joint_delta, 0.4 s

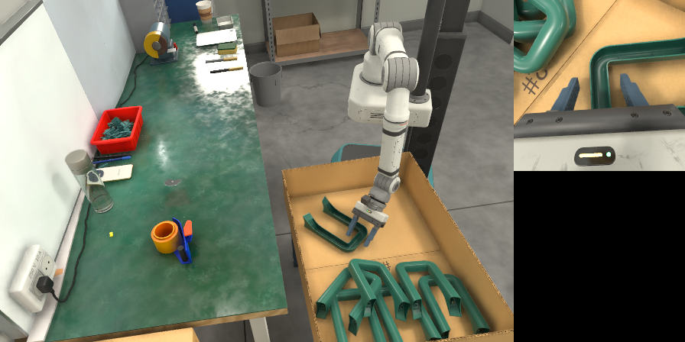R joints -97 76 97 -139 38 -6, 79 610 37, 34 60 -73, 87 -49 0, 62. Torso joints 366. Camera 92 1468 1143, 27 -69 -67, -96 -27 -11

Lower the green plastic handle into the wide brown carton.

R481383617520501498500
